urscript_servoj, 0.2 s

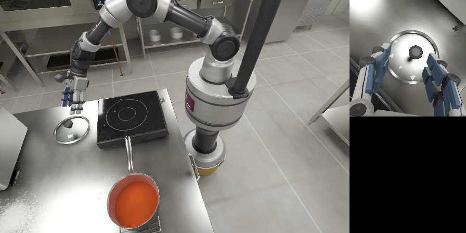R joints 9 55 76 -130 -32 -83, 727 -8 1005, 48 34 -81, 56 -83 -2, 65. Torso joints 145. Camera 397 643 1604, -15 -62 -77, -97 24 0
servoj([0.1627, 0.9644, 1.3221, -2.2633, -0.5617, -1.4401])
rq_move(118)
set_torso([0.145])

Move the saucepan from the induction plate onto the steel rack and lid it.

servoj([0.1599, 1.0298, 1.2358, -2.3400, -0.5331, -1.3319])
